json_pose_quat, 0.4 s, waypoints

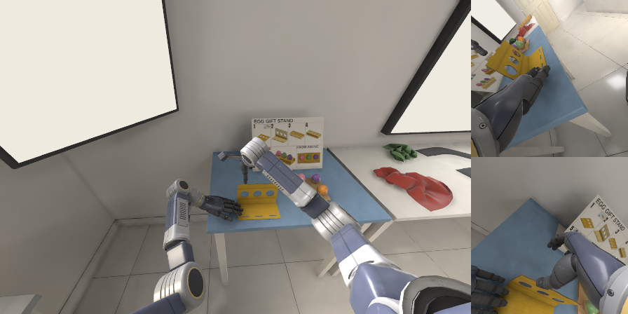R 629 -132 961, 4 -1 -100, 99 -11 4, 75, tips 15 2 125, 23 91 126, 6 93 125, -10 41 66, -22 39 59. L 528 -2 796, 0 -14 -99, 4 99 -14, 29, tips 56 -104 75, 27 -143 96, 4 -153 102, -18 -145 97, -39 -120 88. Camera 119 -14 1438, 80 -12 -59, -15 -99 0
{"right": {"position": [0.629, -0.132, 0.961], "rotation": [0.017, 0.744, 0.667, 0.012], "gripper": 0.075, "thumb": [0.015, 0.002, 0.125], "index": [0.023, 0.091, 0.126], "middle": [0.006, 0.093, 0.125], "ring": [-0.010, 0.041, 0.066], "little": [-0.022, 0.039, 0.059]}, "left": {"position": [0.528, -0.002, 0.796], "rotation": [0.003, 0.021, 0.997, -0.070], "gripper": 0.029, "thumb": [0.056, -0.104, 0.075], "index": [0.027, -0.143, 0.096], "middle": [0.004, -0.153, 0.102], "ring": [-0.018, -0.145, 0.097], "little": [-0.039, -0.120, 0.088]}}

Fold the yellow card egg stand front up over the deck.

{"right": {"position": [0.640, -0.133, 0.938], "rotation": [0.020, 0.744, 0.667, 0.015], "gripper": 0.066, "thumb": [0.015, 0.006, 0.125], "index": [0.023, 0.089, 0.125], "middle": [0.006, 0.089, 0.125], "ring": [-0.010, 0.041, 0.065], "little": [-0.021, 0.039, 0.059]}, "left": {"position": [0.527, 0.001, 0.788], "rotation": [-0.003, 0.019, 0.999, -0.044], "gripper": 0.014, "index": [0.027, -0.144, 0.097], "middle": [0.004, -0.134, 0.118], "little": [-0.040, -0.123, 0.085]}}
